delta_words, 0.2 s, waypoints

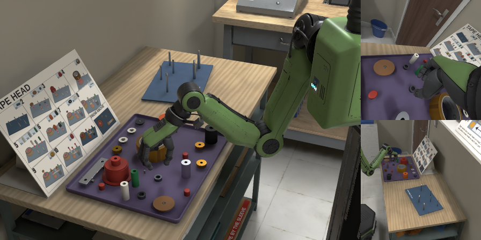R -79 851 1105, 0 100 0, -96 0 -27, 34, tips 15 22 125, 24 71 125, 6 71 126, -10 40 66. Base. Camera 918, -1 54 84, 100 2 0

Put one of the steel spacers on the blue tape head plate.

R down 8 away 1 tipaway 0 close 1t500500499i500500500m500499499r500500500 B500500500
